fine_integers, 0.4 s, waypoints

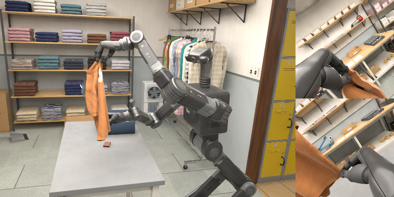R 596 -36 200, 57 78 -25, 82 -55 13, 0, tips 12 46 124, 17 54 126, 6 46 63, -10 43 56, -22 41 51. L 624 50 575, 51 -22 -83, -80 24 -55, 0, tips 15 -36 124, 22 -51 126, 4 -51 127, -12 -47 122, -27 -49 110. Base. Camera 683 1308 713, -23 -94 -26, -97 23 4
59556,-3564,20028,-18550,-11112,-15419,0,1202,4558,12447,1660,5419,12634,624,4555,6306,-1006,4268,5600,-2181,4149,5111,62408,5024,57508,-16313,22222,-7122,0,1465,-3617,12442,2192,-5106,12592,444,-5109,12673,-1239,-4703,12200,-2708,-4865,10967,0,0,0

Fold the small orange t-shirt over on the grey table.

60745,-6551,21657,-19029,-12823,-14755,1,2211,9133,9589,2727,767,9341,628,4536,6268,-1061,4222,5648,-2144,4148,5112,63555,9435,56763,-16500,22551,-7334,0,2148,-8115,9785,1796,-2482,11223,551,-3601,11844,-1234,-4764,12190,-2702,-4862,10967,0,-7,3
